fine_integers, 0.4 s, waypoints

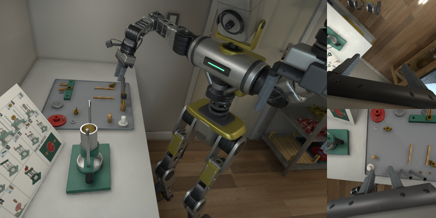R 272 -382 231, 26 -7 -96, -27 -96 -1, 36. L 415 342 535, 0 0 -100, 0 100 0, 110. Base. Camera 813 385 739, -62 -53 -57, -72 67 17
27229,-38173,23139,30541,-4193,4253,3577,41534,34216,53485,-23,31415,-13,11000,0,0,0

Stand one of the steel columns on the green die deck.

19212,-44737,19545,29861,-7676,2725,3577,41523,34217,53489,-23,31408,0,11000,-22,1,-1
